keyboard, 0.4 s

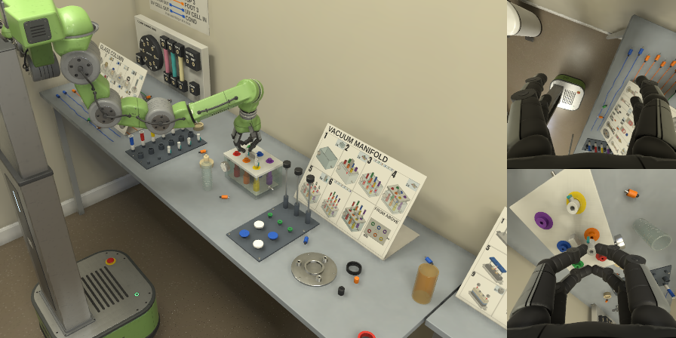R -29 1036 1619, -6 98 20, -96 0 -29, 7, tips 18 -11 146, 18 12 146, -18 6 144, -18 -6 144. L -1027 918 2169, 0 100 0, 54 0 84, 126, tips 18 74 147, 18 -74 147, -18 -74 147, -18 74 147. Base. Camera 1204, 0 58 82, 100 0 0

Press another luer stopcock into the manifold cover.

R> a1 f3 x7
